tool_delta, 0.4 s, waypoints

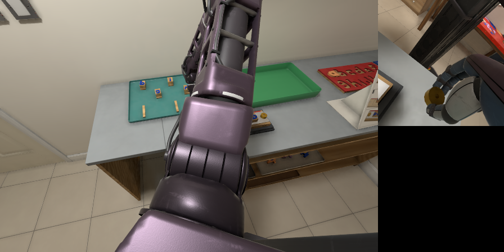R 50 472 387, 2 100 -2, 18 -3 -98, 21, tips 12 21 104, 19 55 105, 5 54 105, -9 36 47, -18 35 43. Base. Head -74 53. Camera 593, 0 80 60, 100 0 0

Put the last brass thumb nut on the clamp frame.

R533511511503502407485t502518495i499490497m500494498r500500500l500500500 B500500500
